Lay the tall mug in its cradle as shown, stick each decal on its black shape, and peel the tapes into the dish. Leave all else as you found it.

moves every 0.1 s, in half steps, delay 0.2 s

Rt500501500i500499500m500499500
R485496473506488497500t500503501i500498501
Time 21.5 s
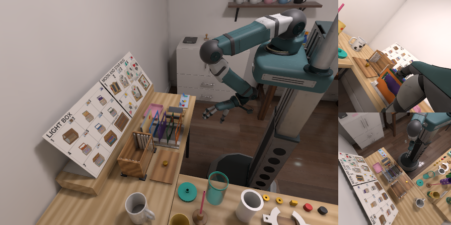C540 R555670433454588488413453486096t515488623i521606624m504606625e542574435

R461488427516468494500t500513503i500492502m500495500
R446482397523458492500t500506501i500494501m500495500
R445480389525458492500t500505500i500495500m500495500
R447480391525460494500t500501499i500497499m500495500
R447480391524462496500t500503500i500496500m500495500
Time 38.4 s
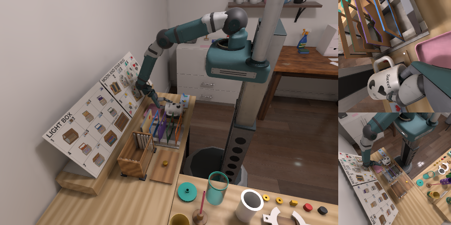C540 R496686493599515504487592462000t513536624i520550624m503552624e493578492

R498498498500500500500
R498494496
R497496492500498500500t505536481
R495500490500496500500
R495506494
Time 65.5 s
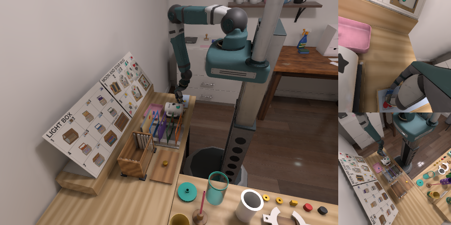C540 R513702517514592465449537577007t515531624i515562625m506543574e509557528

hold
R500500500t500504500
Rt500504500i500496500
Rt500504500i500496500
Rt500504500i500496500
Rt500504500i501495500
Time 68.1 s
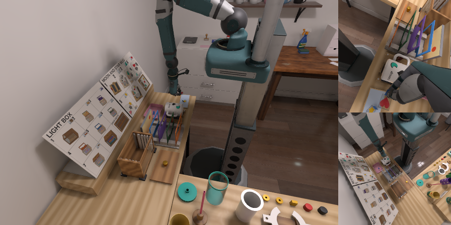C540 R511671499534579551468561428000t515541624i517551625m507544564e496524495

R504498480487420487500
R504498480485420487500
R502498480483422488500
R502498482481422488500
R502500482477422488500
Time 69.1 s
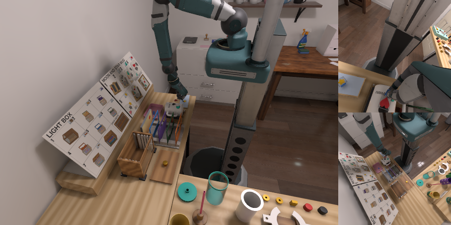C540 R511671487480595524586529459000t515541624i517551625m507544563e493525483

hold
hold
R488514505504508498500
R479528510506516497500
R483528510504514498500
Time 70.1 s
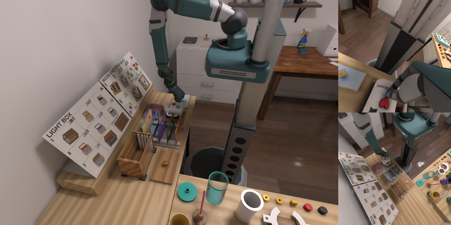C540 R507677488484595525586526456000t515541624i517551625m507544563e491532484

R502504498503502506500
hold
R502502500
R500504502
R500506500t503512496
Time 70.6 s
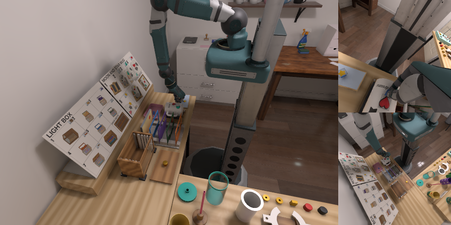C540 R507677488482595526585528455000t515541624i517551625m507544563e491532483

R500504500
R500504500
hold
hold
R498496500
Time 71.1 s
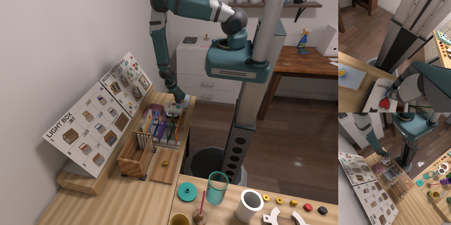C540 R507678488482595526585528455000t515541624i517551625m507544563e491533483

R498492500
R500488502
R502484502
R502476502
R500470502
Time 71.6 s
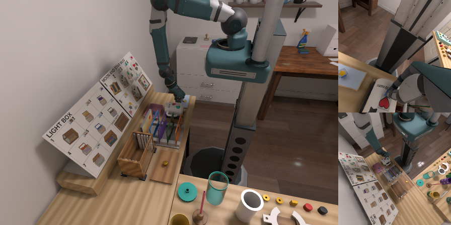C540 R507675488482595526585528455000t515541624i517551625m507544563e491530483

R500470502500500500500
R500474502
R500484500
hold
hold
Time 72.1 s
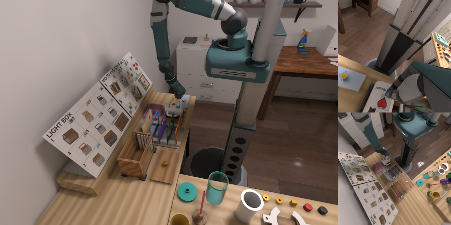C540 R507669488482595526585529455000t515541624i517551625m507544563e494523484

hold
R455500508499500494500
R409500515499500490500
R393504518499500488500
R393510516499500488500
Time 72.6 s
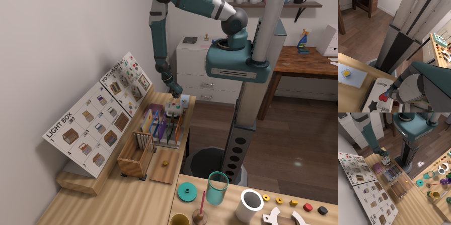C540 R498669490486596526586525455000t515541624i517551625m507544563e493525484

R399526516499500490500
R411546513499500492500
R429570511499500494500
R448582507
R474554502
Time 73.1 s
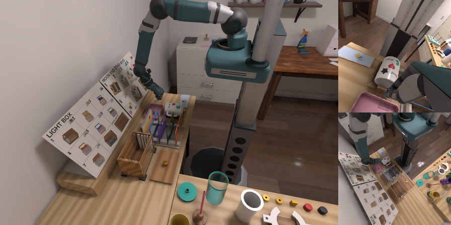C540 R473679494496597524588515454000t515541624i517551625m507544563e488546484

R492518501
R500502500
hold
R498506500500500498500
R494534501499500490500
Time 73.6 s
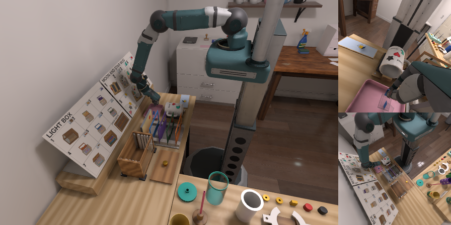C540 R469686494495597524588516454000t515541624i517551625m507544563e488554484

R492560501496500484500
R494560501497500488500
R498546500
R502524500
R502506500500500502500
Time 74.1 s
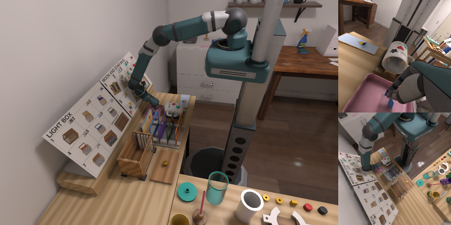C540 R468698494504597523589507454000t515541624i517551625m507544563e490574484

hold
hold
Rt502509497i501491497
R500500500t501503499i501497499
Rt500499500i500501500
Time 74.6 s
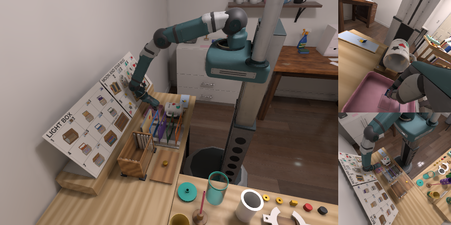C540 R468699494504597523589507454000t515541624i517552626m507544563e490574484

Rt500497500i500503500
Rt500495500i499505500
Rt500490500i498511499m500500502
Rt500492500i499509500m500499507
Rt500495500m500499505
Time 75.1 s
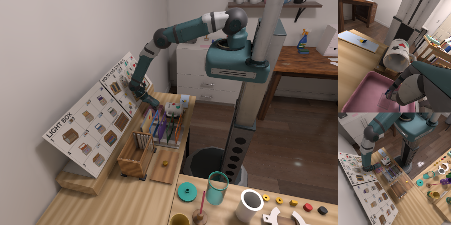C540 R468699494504597523589507454003t515534624i516559625m507544564e490574484

Rt500499500i500502500
Rm500499504
R500494500t500502500i500499500m500500506
R500460500t500506499i500495499m500500504
R500422500502502500500t501508498i501493498m500501501
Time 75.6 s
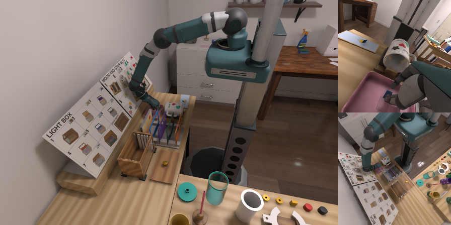C540 R468698494504597523589507454007t515531624i516563625m507543571e490574484

R500396500510514501500t500504499i500496499
R506388501518528502500t500498500i500501500m500500501
R534404515528548503500t500494501i499505501
R563434532535566505500i499505501
R581464544535574505500
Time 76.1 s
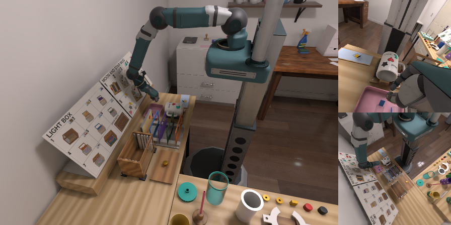C540 R471673496507593535577518438002t515534624i516559624m507543574e489544485

R589488550533578505500
R589500552532580503500
R587502550528582501500
R583502548526582501500
R579508547524580502500
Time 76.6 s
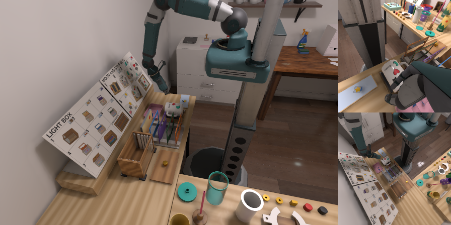C540 R496669510536580547517544412006t515531624i515562625m507543574e496531500

R568526544524580500500
R558550539522578500500
R534586523520564498500
R511606509516546498500
R500572500508524501500
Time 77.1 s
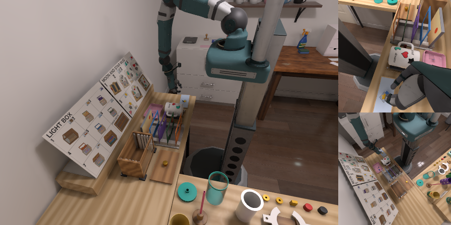C540 R515683520566571524456563437006t515531624i515562625m507543574e503539519

R500526500504506502500
hold
hold
R503526506502502504500
R505552510505504506500
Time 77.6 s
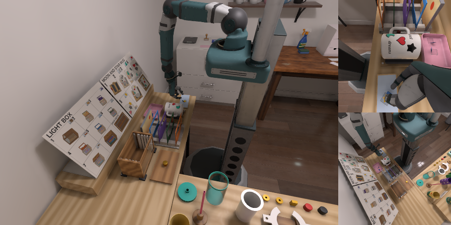C540 R515689520567570522451565442006t515531624i515562625m507543574e503547520

R507550509502504504500
R507536509502504502500
R507528507
R504522504500502500500
R502514502
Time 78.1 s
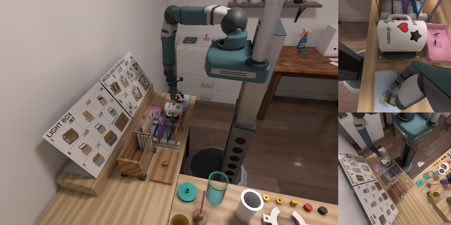C540 R517701522566572521447565445006t515531624i515562625m507543574e505558523

hold
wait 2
Rt500504500i501496500
hold
hold
Rt499504500i500496500
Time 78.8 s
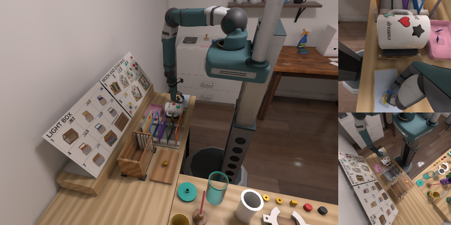C540 R517702522567572520447565445004t516533624i516561625m507543574e505560523

Ri500496500
Rt500503500
Rt500504500i500496500
Rt500504500i500496500
Rt500504500i501496500
